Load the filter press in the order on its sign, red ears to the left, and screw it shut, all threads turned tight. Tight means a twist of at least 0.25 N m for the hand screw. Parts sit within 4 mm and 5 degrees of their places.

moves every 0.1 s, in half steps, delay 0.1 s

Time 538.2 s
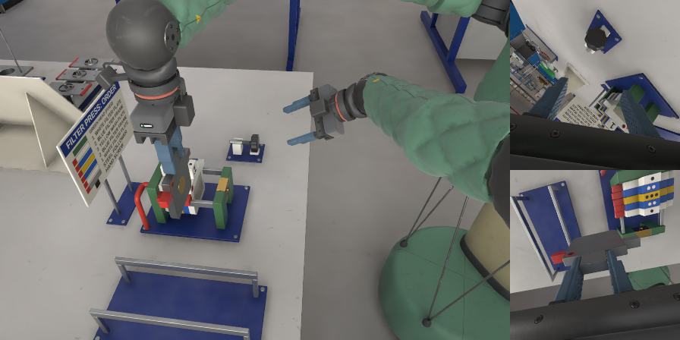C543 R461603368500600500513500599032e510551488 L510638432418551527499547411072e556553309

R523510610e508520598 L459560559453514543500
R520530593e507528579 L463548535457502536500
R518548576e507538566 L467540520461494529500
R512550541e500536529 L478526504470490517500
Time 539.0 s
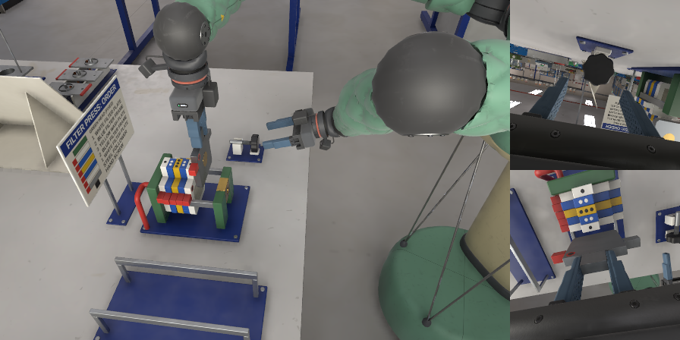C543 R465616393500600500513500599032e513557510 L498653444406531513486500401072e547554340

Re496510491
hold
hold
R503494497 L502496499
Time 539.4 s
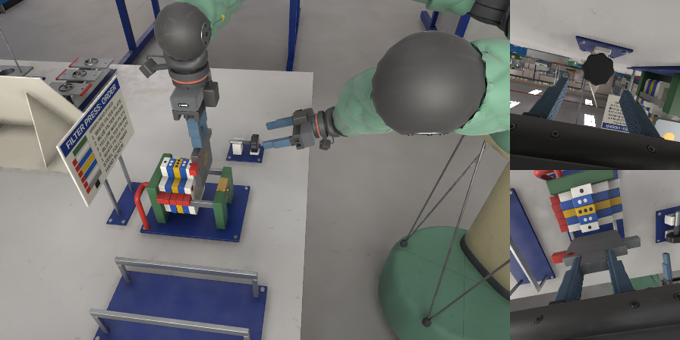C543 R465615393500600500513500599032e513557511 L498653444406531513486500401072e546555341

R504494493 L505494497
hold
R503492497
hold
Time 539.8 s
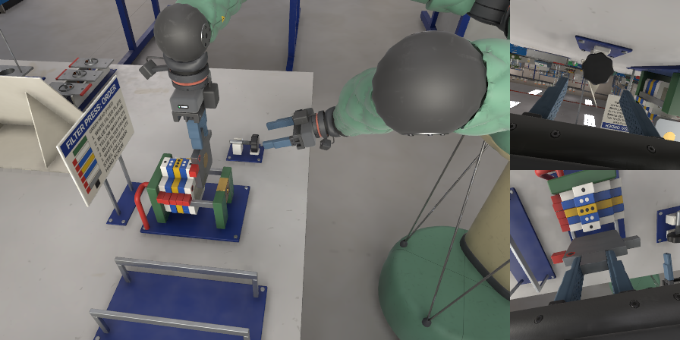C543 R465616393500600500513500599032e513558510 L499653444406531513486500401072e547554341

hold
R501508498
R498526499
R496550501
R494564500e493538488 L500498500
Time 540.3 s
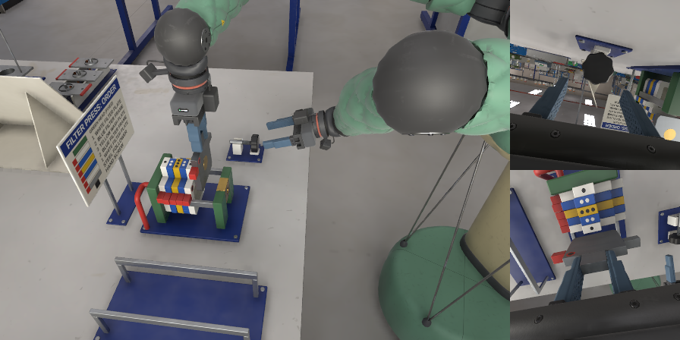C543 R465619393500600500513500599032e512559510 L499653444406531513486500401072e547554341

R492566500e492538483 L489506501
R492558500e494536486 L479516502
R493542502e494532486 L466528503
R496528501e495528488 L459534505
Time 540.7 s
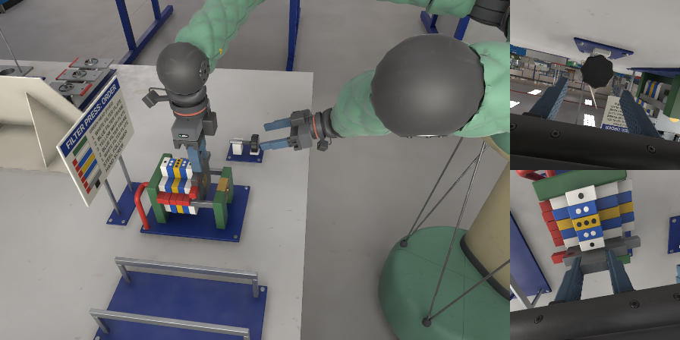C543 R462634393500600500513500599032e512566509 L495655444406531513486500401072e546557342

R498512499e495518486 L463528506
R501506498500500500519e496510484 L474516505500500500460
Re497512489 L487506501500500500460
L496500499500500500460
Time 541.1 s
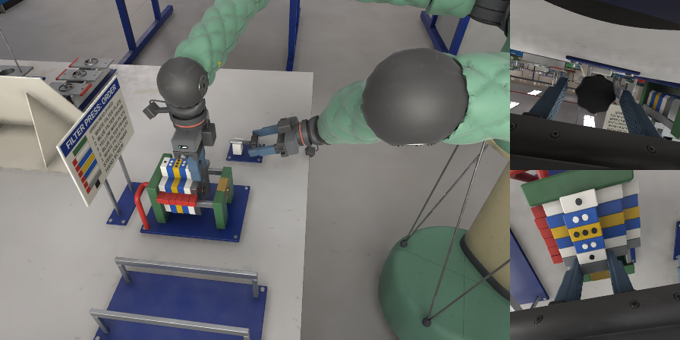C543 R462638393500600500513500599032e511568509 L488661445406531513487500401064e545561343

L501496498500500500460
R504496499 L504496499500500500490
R502478499 L502480499500500500490
R504456501 L504462495502500501490
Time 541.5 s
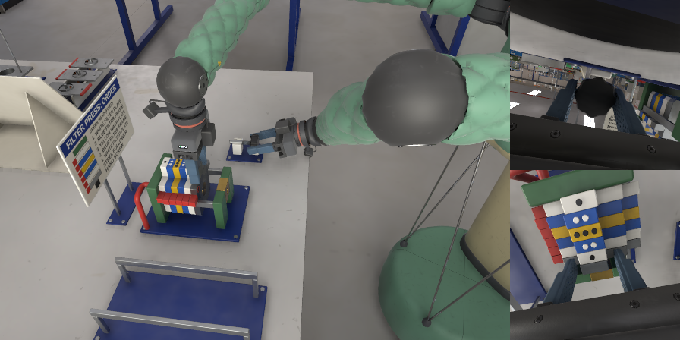C543 R462638393500600500513500599051e511568509 L488661445406531513487500401049e545561343

R507426506 L513452468509500498500
R515406514 L524456436519500497500e519490410
R527408537 L529470410541500495500e530520361
R541424561 L532484401560500494500e544562334
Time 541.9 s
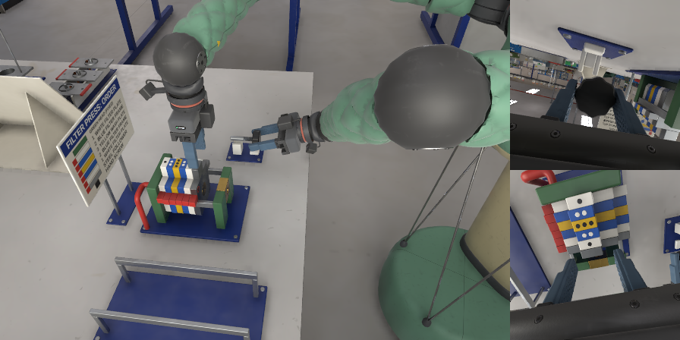C543 R463622395500600500513501599051e513560513 L490653437406531516487509401049e549557326

R550444582e528482578 L530494398571500493500e559588317
R554458590e533486584 L526496399571500493500e572596321
R555462592 L514492396571500491500e589598328
R556470588 L505496393571500491500e606608336
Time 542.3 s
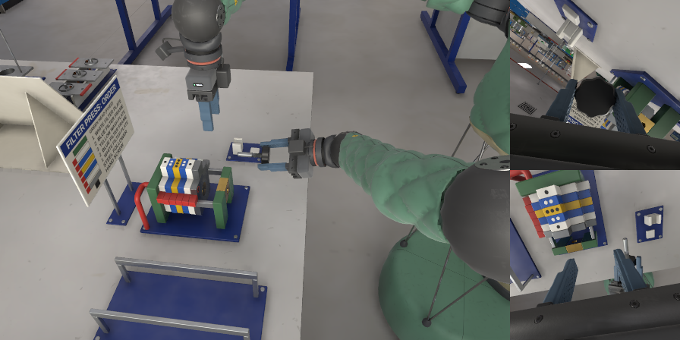C543 R471613409499600499513501599051e518556527 L495652419408527528489550414049e559569299

R545476569 L493494398566500493500e604596363
R534484551 L484494400558500493500
R519492530 L484496417541502495500
L487496440519502499500
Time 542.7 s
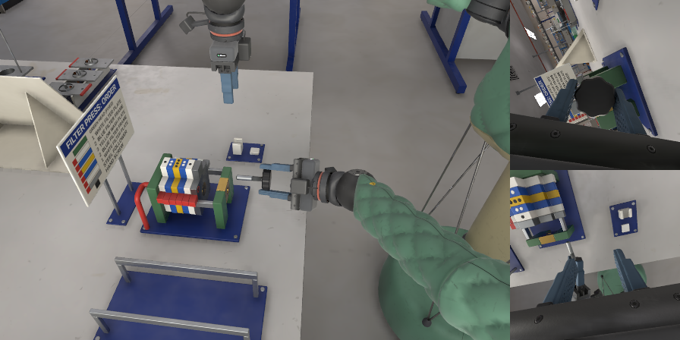C543 R481608425499600499513501599051e526556544 L494651396409517539494586449049e585590265

L494496469506500502500
R502498501
hold
hold
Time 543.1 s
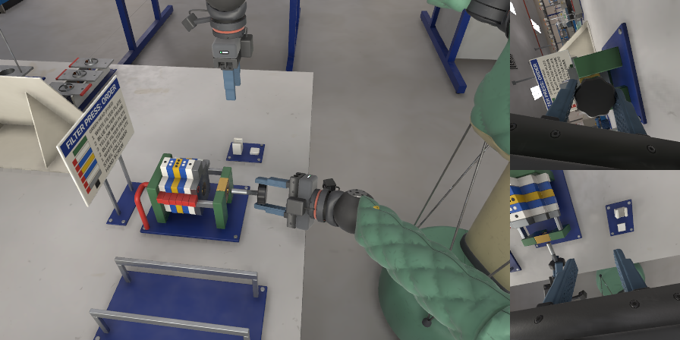C543 R481608426500600500513500599051e527556544 L492651390409515540494588453049e588592263

L502496499
hold
hold
L498498499
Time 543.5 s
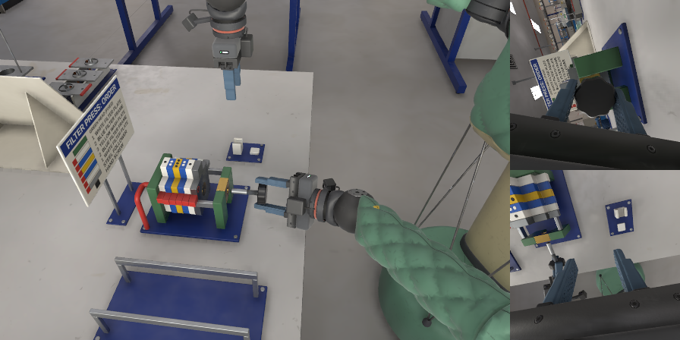C543 R481608426500600500513500599051e527556544 L492651390409515540494588453049e588592262

L496498499
L494496500
L492496500
L489496501
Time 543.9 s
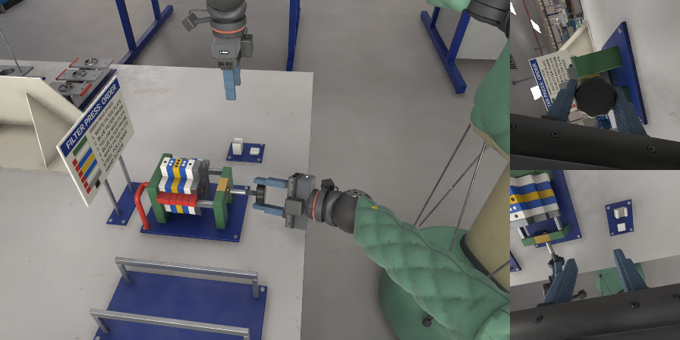C543 R481608426500600500513500599051e527556544 L491651390409515540494588453049e587592263

L492496500e492500508
L492496500e489496511
L492496500e492500508
L489498501
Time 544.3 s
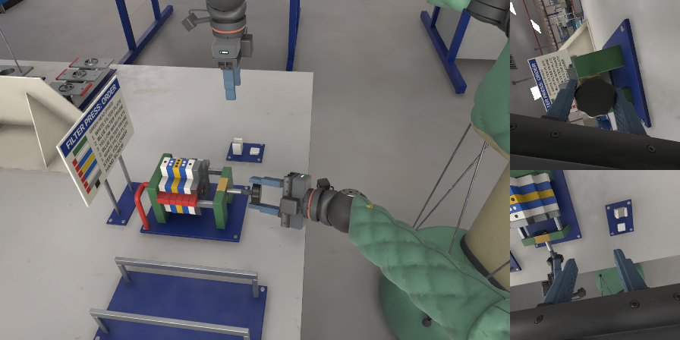C543 R481608426500600500513500599051e527555544 L489651391409515540494588453049e586591264

L489496501
L491496502
L492496500
L491496502
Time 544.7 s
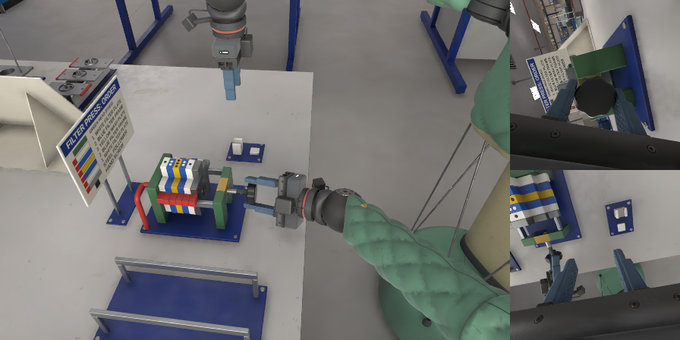C543 R481608426500600500513500599051e527555544 L486651391409515540494588453049e585591265

L491496502
L491496502
L490496499
L490496499
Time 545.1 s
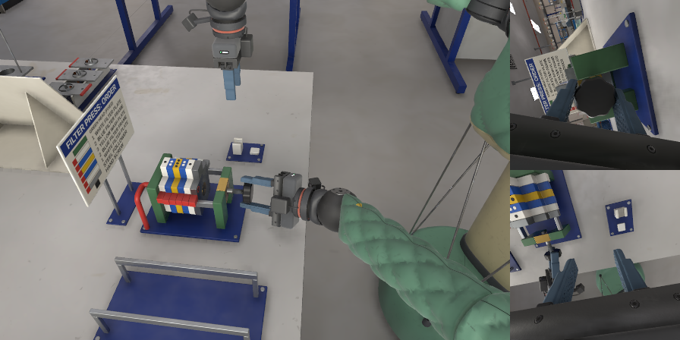C543 R481608426500600500513500599051e527555544 L484651391409515540494588453049e584591266

L492496500
L492496500
L491496502
L489496501
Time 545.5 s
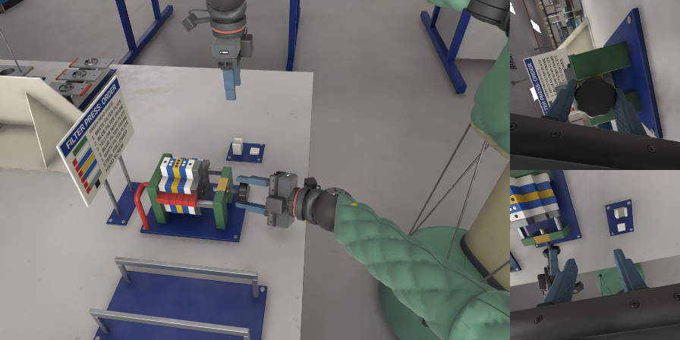C543 R481608426500600500513500599051e527555544 L481651392409515540494588453049e583591267

L492498500
L492498500
L502496499
hold
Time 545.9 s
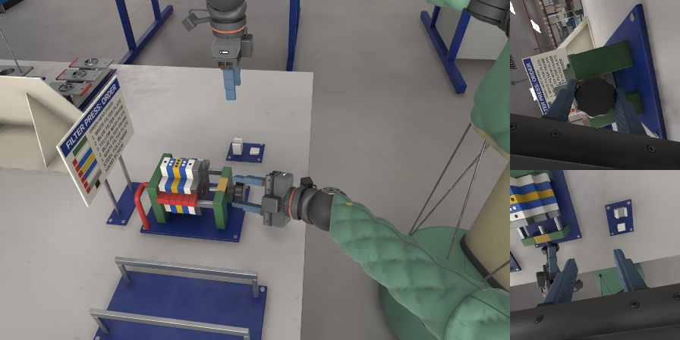C543 R481608426500600500513500599051e527555544 L480651392410515540494588453049e583591268

hold
hold
hold
hold
L502498499474500503500
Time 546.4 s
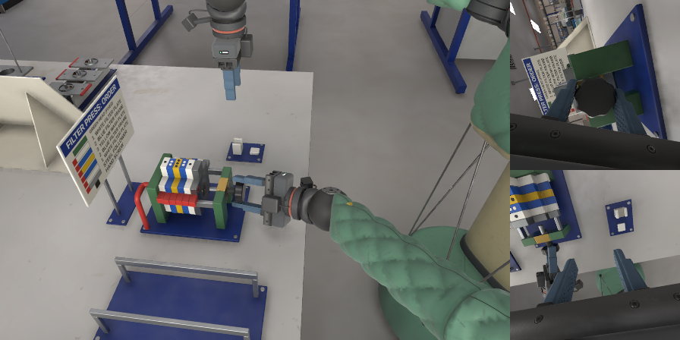C543 R481608426500600500513500599051e527555544 L480651392409515540494588453049e583591267

L501498498448500508500e456414538
L501500498425500510500
L501500498409502512500e432354587
L501500498399502513500
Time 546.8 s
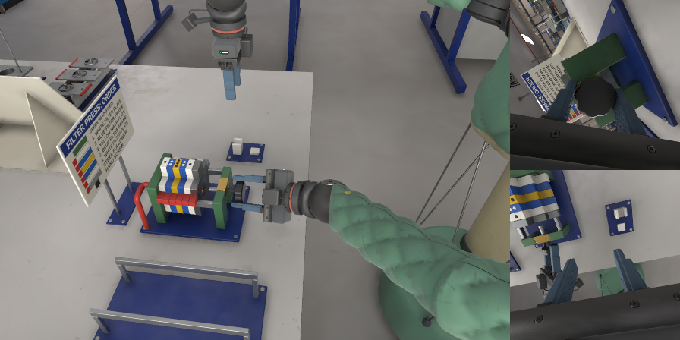C543 R481608426500600500513500599051e527556544 L480651392408523533491569428049e576576274

L501500498396504515500e430356640
L499498498396504515500
L499498496396504515500e448414641
L499496496396506515500e463482587
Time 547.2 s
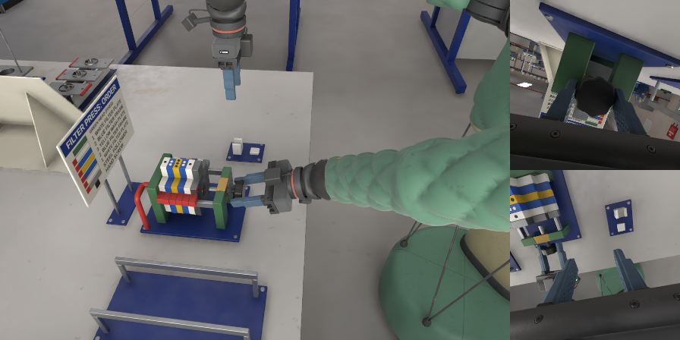C543 R481608426500600500513500599051e526555544 L480652391406531512489503401049e562544301

L499496496397506513500e473536536
L500496494397504513500e479564509
L499494496395504512500e481576503
L499494496391504511500e484582498
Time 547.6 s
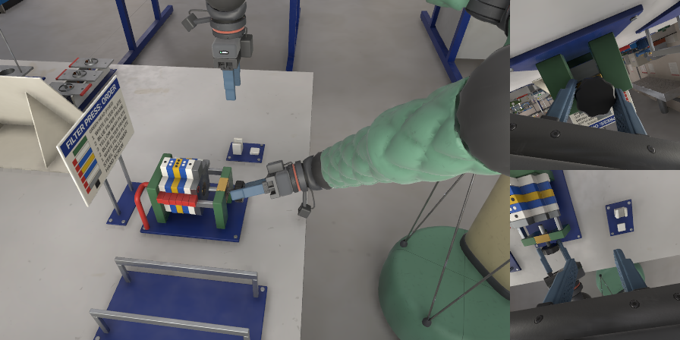C543 R481608426500600500513500599051e526555543 L480651390403522491492435425049e556546312

L499494498393502510500e487580496
L501494498393502510500e492580492
L501494498389500511515e491562504
L501496498417500506500
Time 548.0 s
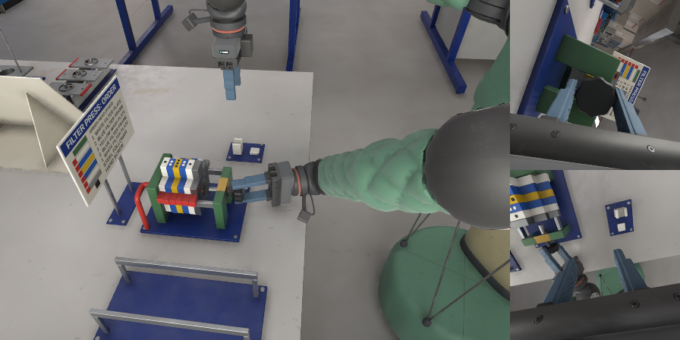C543 R481608426500600500513500599051e526555544 L479651390402501482501400491049e554561312

L500496500460500501500e492502521
L501496502490500497500
hold
L502498499529504493500
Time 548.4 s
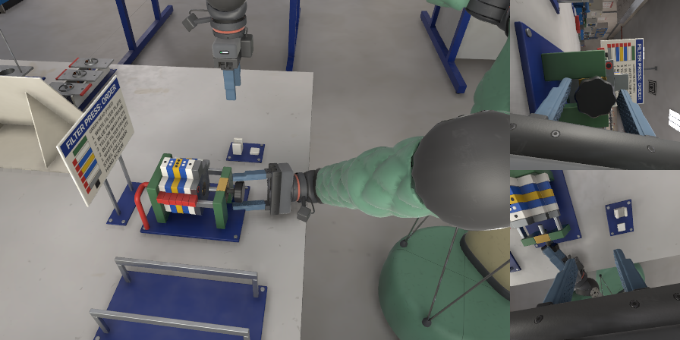C543 R481608426500600500513500599051e526555544 L479650390402491484504404528064e553563314

L504502499572512489500
L505502497603518487500
L506500500613520488497
L505498504614520492500
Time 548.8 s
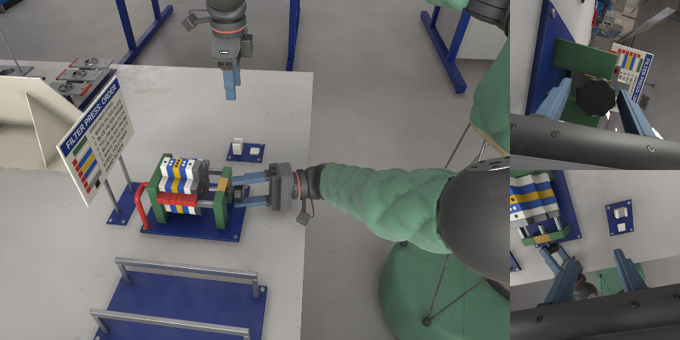C543 R481608426500600500513500599051e526555544 L479651390401503489499401486064e558570300

L505496505613518496500e565606406
L505498504614516500500e565612423
L504496501615512503500
L504498499618508502500
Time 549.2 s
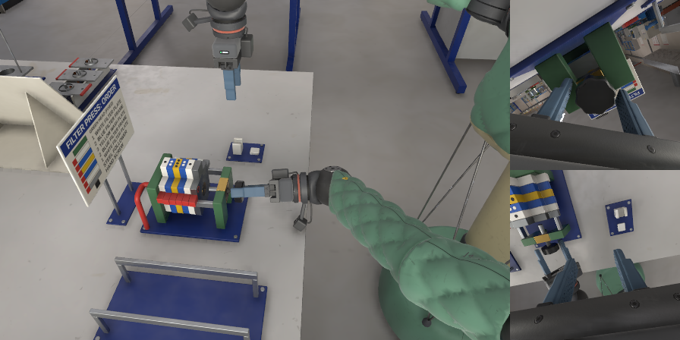C543 R481608426500600500513500599051e527555544 L480651391401509507489441420061e571590280

L504496499616504499500e562634471
L504496499614502494500
L504498499613500490500e553614496
L504498499613500488500
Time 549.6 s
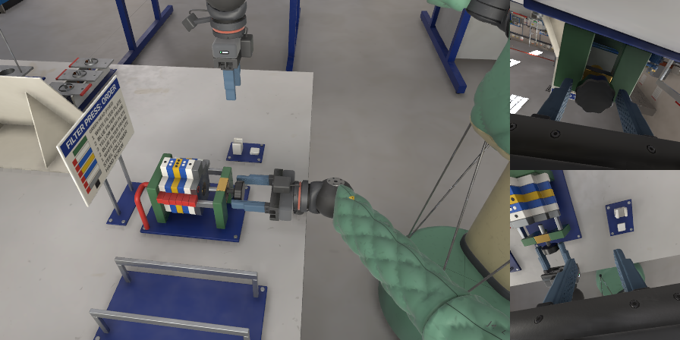C543 R481608426500600500513500599051e527555544 L480651391401501514487528405061e588621272

L502496499614498486500e553610512
L502498499614500486500
L502496501614500486500e553606525
L504500499614500486500
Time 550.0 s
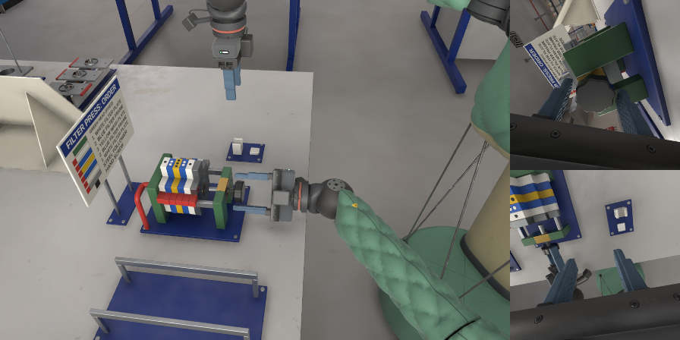C543 R481608426500600500513500599051e527555544 L480650391401501514493584446061e596638274

L504496501612500485460e553602540
L504498499584500488460
L502496499543500495460
L502498499510498501460
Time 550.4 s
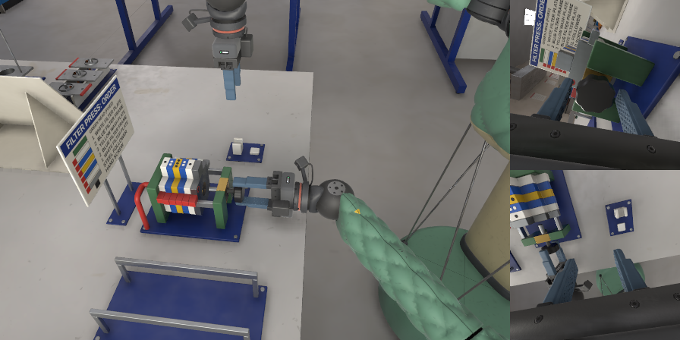C543 R481608426500600500513500599051e526555544 L480651391401501514503598517055e607657280

L502498499499498502490
L502498499499500502490
L502498499499500502490
hold
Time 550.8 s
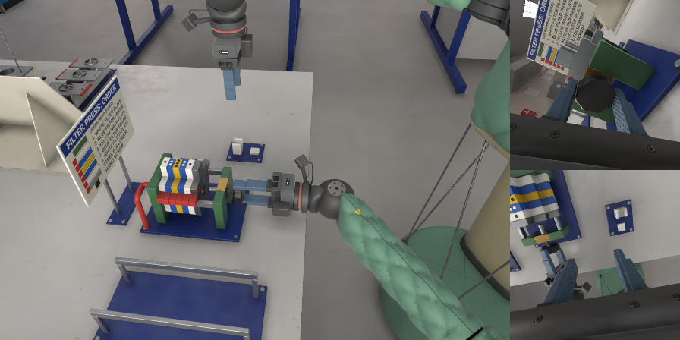C543 R481608426500600500513500599051e526555544 L481651391401501514504598522049e608658280

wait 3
L502498501450500509500
L502498501400500516500e445412468
L500498500376500520500
L500498500374502519500e433384473
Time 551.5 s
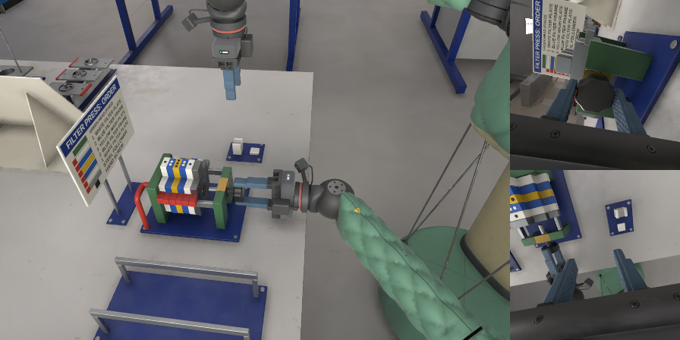C543 R481608426500600500513500599051e526555544 L480650391401501513499599489049e603650277

L500498500374502519500
L500498500377502518500e436384493
L500498500372502519500
L500498500373502517500e437382510
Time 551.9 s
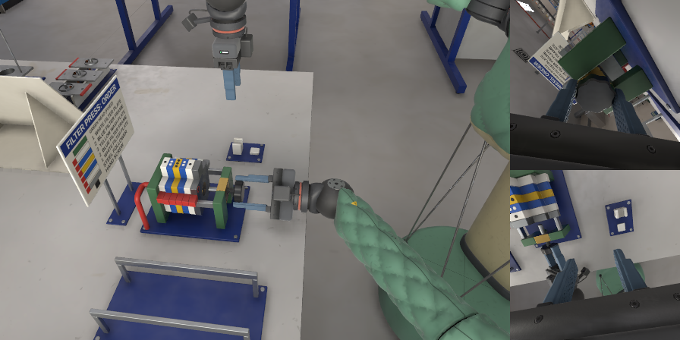C543 R481608426500600500513500599051e526555544 L480650391401500513489554417049e590627273

L500498500375502517500e437378518
L500498500375502517500
L500498500375502517500e440378537
L500498500371502516500
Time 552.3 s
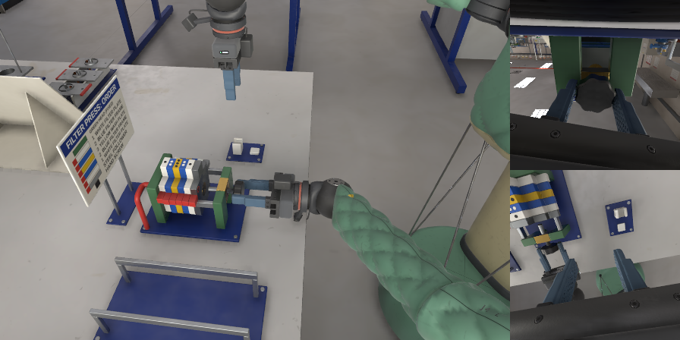C543 R481608426500600500513500599051e526555544 L480650391401500513488458410049e575596277

L501498498371502516500e439368564
L501498498373502517500
L501498498375502515500e444372590
L501498498373500515500
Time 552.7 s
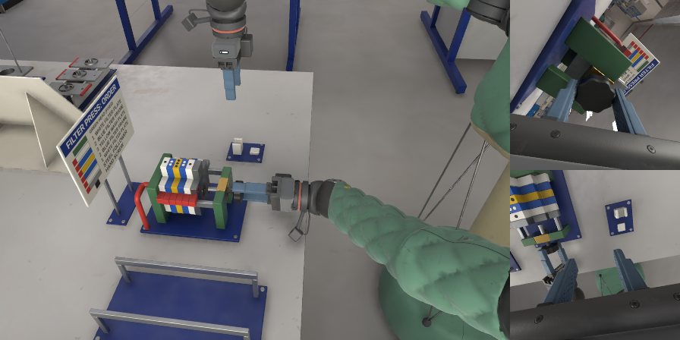C543 R481608426500600500513500599051e526555544 L480650391401499513496406466049e566576287

L500498500373500515500
L501498498380500514513
L501498498425500508500
L501498496466500503500
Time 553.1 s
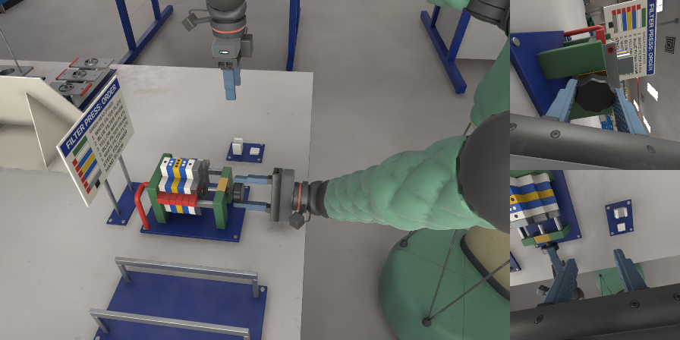C543 R481608426500600500513500599051e526555544 L480651391401499513507413549049e557552308

L501498496
L502496499507500498500
L504496501550500493500
L504498501595500487500e526594406
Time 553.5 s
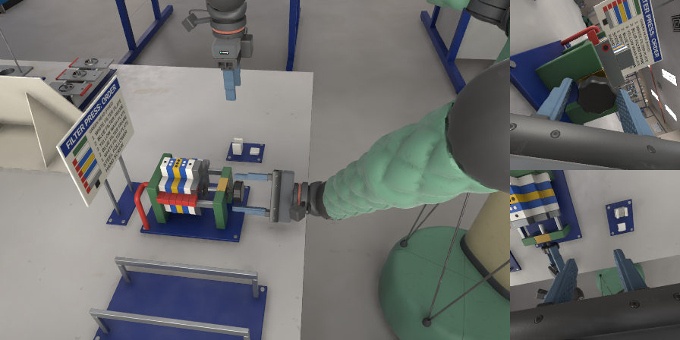C543 R481608425500600500513500599051e526555544 L480651390401500513508421560062e556548312

L503500497621500484500
L503498497627500483500
Re494508492 L503496497627500483500e551636406
L502496499625502485500
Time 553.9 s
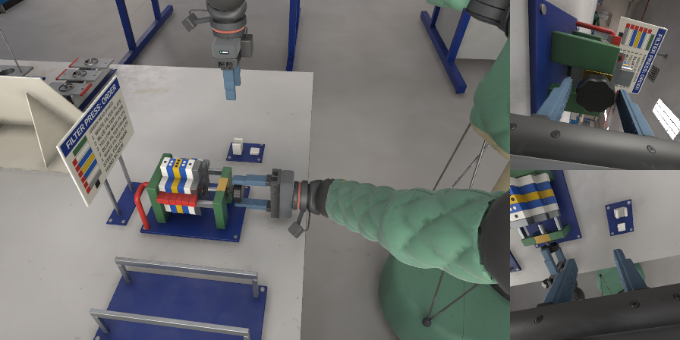C543 R481608426500600500513500599051e526555544 L480651391401501513496402478062e566576287

L502496501625502485500e555634436
L502498499627500483500e555634451
L502496499625500485500
L502498499625500485500e555626474
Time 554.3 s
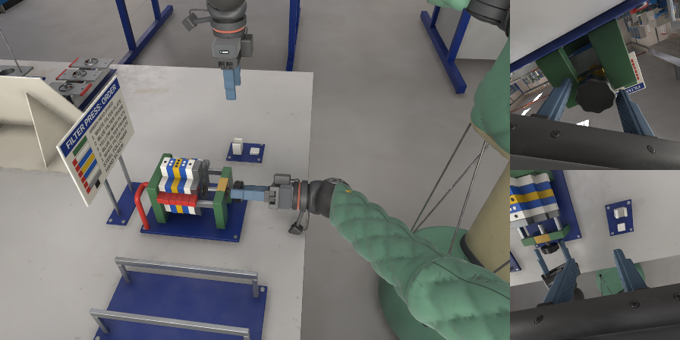C543 R481608426500600500513500599051e526556544 L480650391401501513488457411062e578602275

L502498499623500484500
L502496499625500485500e556622493
L504498499622500486500
L504498499625500485500e559622510
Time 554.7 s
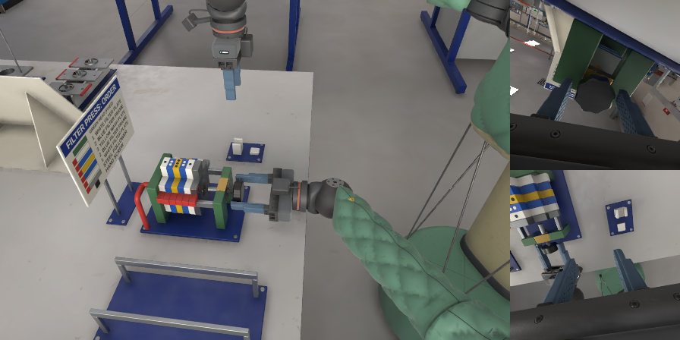C543 R481608426500600500513500599051e526556544 L480650391401501514487533406062e587620273

L502498499623500484500
L502498501627500483500e560618529
L504498501625500485500
L504496501616500484460e557606543
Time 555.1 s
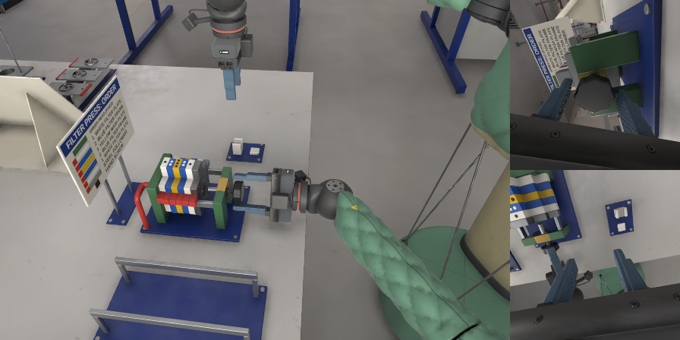C543 R481608426500600500513500599051e526556544 L480651391401501514496594466062e599644275

L502498499575500492460
L502496499532500498460
L502498499504500501460
L502498499498500499490
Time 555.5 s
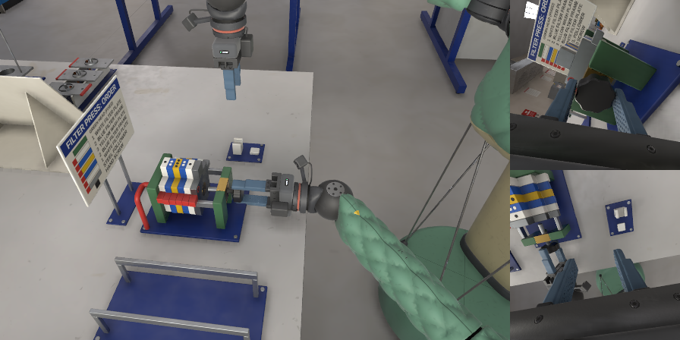C543 R481608426500600500513500599051e526556544 L480651391401500514503597522049e608659281

L502498499500500500490
L502498499500500500490
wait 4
L504498501450500507500e467452483
L502498501401500514500
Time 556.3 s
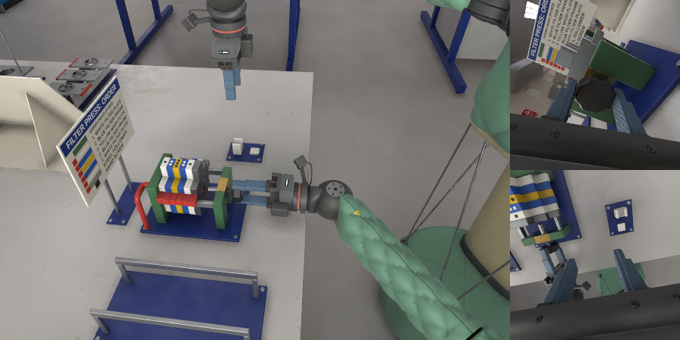C543 R481608426500600500513500599051e526556544 L480651391401500514503598522049e608659281

L502498501375500517500e431384464
L502498501375500517500
L502498501375500517500e434384484
L502498501375502517500
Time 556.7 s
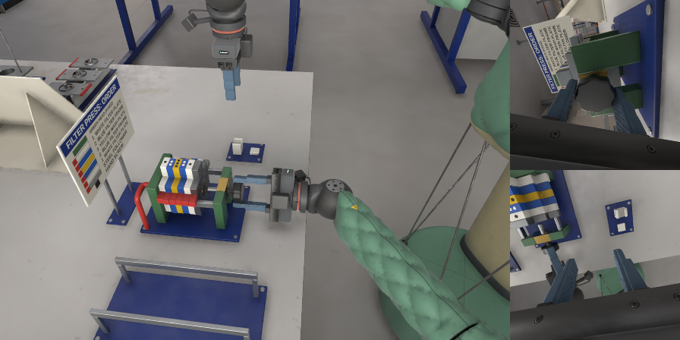C543 R481608426500600500513500599051e526556544 L480650391401500513493585448049e596638274

L502500501375502517500e435382501
L502500501375500515500
L502500501373500517500e434378519
L502500501375502515500
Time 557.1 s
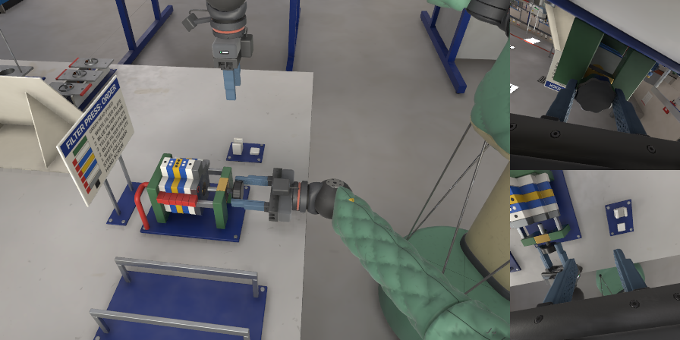C543 R481608426500600500513500599051e526556544 L480650391401500513487511402049e584614273

L502500499373500517500e437376541
L502500499373500517500
L502500499373502517500e442376561
Re494506492 L502500499377502516500e442376575
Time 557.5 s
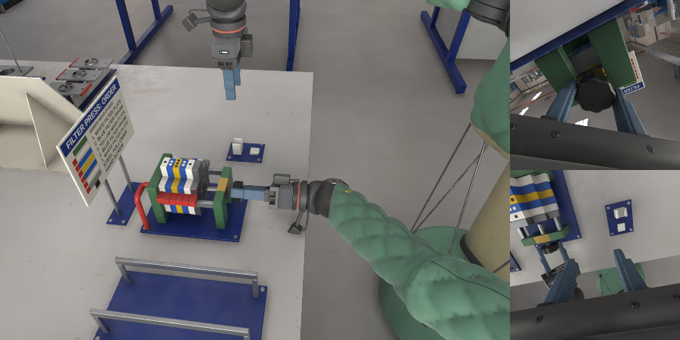C543 R481608426500600500513500599051e526556544 L480650391401500513491429430049e572589280

L502500499375500515500
L502498499373500517500
L502498499377500516500e453382616
L502498499384500514513
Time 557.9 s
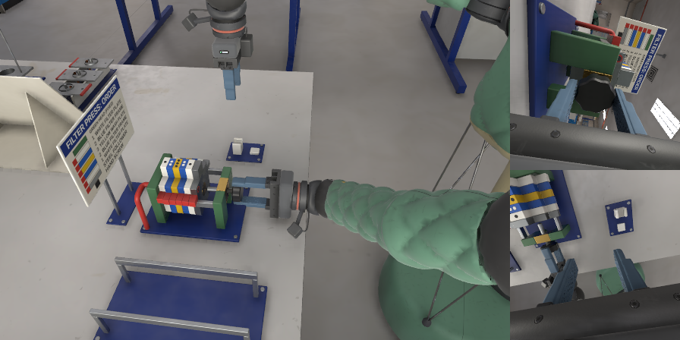C543 R481608426500600500513500599051e526556544 L480651391401500513503402522049e558556303

L503498497425500508500
L503496497470500504500
L503496497
L502496501509500498500
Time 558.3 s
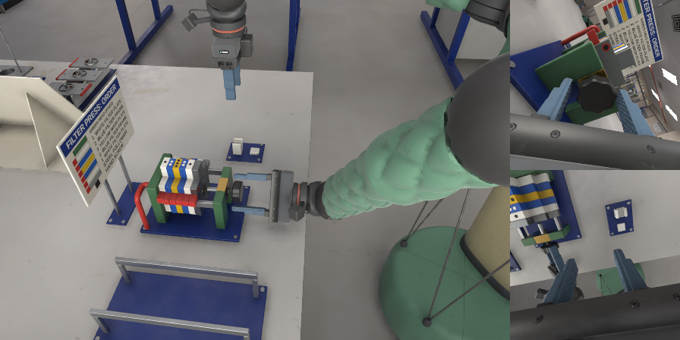C543 R481608426500600500513500599051e526556543 L480651390401500513509422562062e556547313

L501498502550500491500
L501498502595500487500
L503498497619500483500e537628388
L503498497627500483500
